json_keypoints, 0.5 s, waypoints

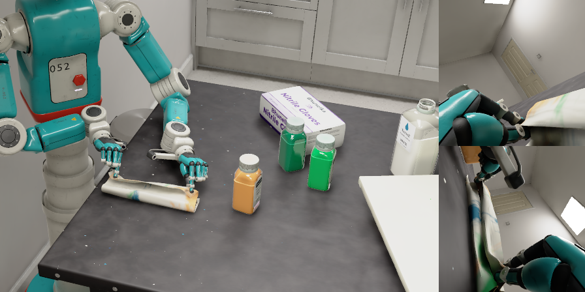R 329 10 29, 67 -31 -67, 74 23 64, 0, tips 11 27 83, 10 37 84, 4 29 45, -6 27 40, -14 26 36. L 452 138 29, 71 -29 -64, -69 -18 -70, 0, tips 10 -26 83, 13 -35 83, 5 -29 45, -7 -28 40, -14 -26 36. Camera 1472 -399 888, -72 43 -54, 49 87 3
{"right": {"points": [247.6, 46.7, 109.7, 321.2, 7.6, 22.8, 335.9, 12.2, 35.5], "thumb": [11.1, 27.5, 83.2], "index": [10.4, 37.2, 83.7], "middle": [4.1, 29.1, 44.8], "ring": [-6.5, 27.3, 39.7], "little": [-14.3, 26.3, 35.7]}, "left": {"points": [366.2, 173.4, 105.7, 444.9, 136.7, 22.2, 458.8, 140.2, 36.2], "thumb": [9.5, -25.6, 83.5], "index": [12.8, -34.7, 83.3], "middle": [4.6, -28.9, 45.3], "ring": [-6.8, -27.5, 39.6], "little": [-14.3, -26.4, 35.8]}}

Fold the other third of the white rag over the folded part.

{"right": {"points": [248.4, 44.3, 110.4, 322.1, 5.2, 23.5, 336.8, 9.8, 36.3], "thumb": [10.1, 25.5, 83.2], "index": [10.4, 38.2, 83.7], "middle": [4.1, 29.1, 45.8], "ring": [-6.5, 27.3, 40.7], "little": [-14.3, 26.3, 36.6]}, "left": {"points": [367.5, 171.0, 105.7, 446.1, 134.3, 22.2, 460.1, 137.9, 36.3], "thumb": [9.5, -23.6, 83.5], "index": [10.8, -37.7, 83.3], "middle": [4.6, -28.9, 46.3], "ring": [-6.8, -26.5, 41.6], "little": [-13.7, -26.4, 36.0]}}
